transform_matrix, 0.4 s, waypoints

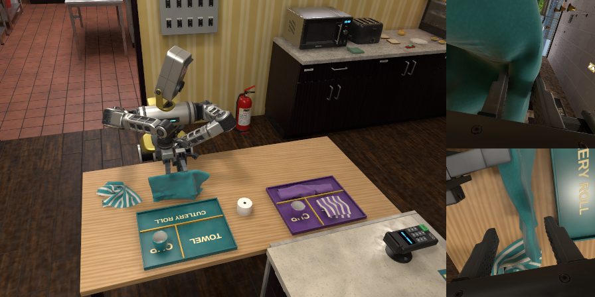R 487 -74 197, -6 0 -100, 100 0 -6, 58. L 479 11 134, 100 0 -4, 4 0 100, 29. Base. Camera 1707 -229 1178, -77 26 -58, 29 95 4
right matrix: -0.002 0.998 -0.063 0.487 1.000 0.001 -0.004 -0.074 -0.004 -0.063 -0.998 0.197; gripper: 0.058
left matrix: -0.003 0.036 0.999 0.479 1.000 -0.003 0.003 0.011 0.003 0.999 -0.036 0.134; gripper: 0.029
base: 0.000 0.000 0.000

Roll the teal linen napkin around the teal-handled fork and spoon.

right matrix: -0.002 0.998 -0.062 0.489 1.000 0.002 -0.001 -0.043 -0.001 -0.062 -0.998 0.185
left matrix: -0.002 0.036 0.999 0.479 1.000 -0.003 0.002 0.011 0.003 0.999 -0.036 0.135; gripper: 0.025
